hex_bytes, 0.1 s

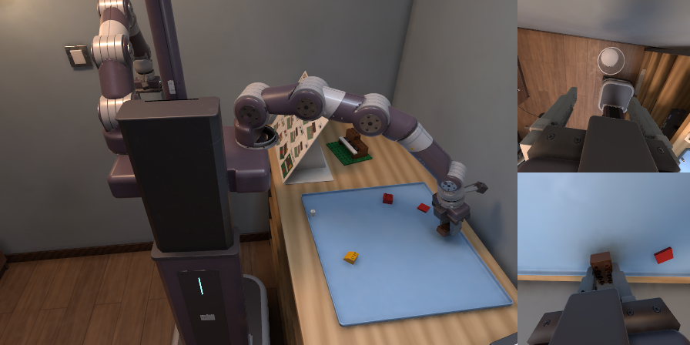R 551 835 775, 29 95 9, -36 2 93, 30. L -452 689 1331, 0 100 0, 100 0 3, 94. Base. Camera 886, -2 62 79, 100 4 0

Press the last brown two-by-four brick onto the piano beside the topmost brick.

7D19337C77CA817738FFF8047FE803800800800000800800800
